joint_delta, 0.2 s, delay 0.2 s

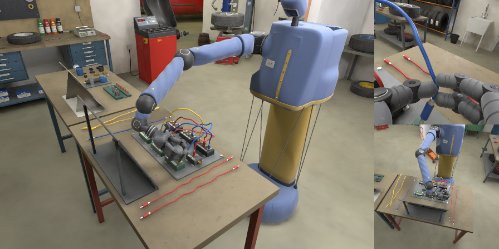R joints 88 10 -109 44 -47 77 113, 929 114 112, -45 80 -40, 84 53 10, 0, tips 0 -11 159, 15 8 160, -15 8 158. Torso joints 691. Base. Camera 1507 855 830, -53 -68 -51, -79 61 1

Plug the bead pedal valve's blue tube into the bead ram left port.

R499491474476535526519500t500520486i500480489m500490494 B500500500
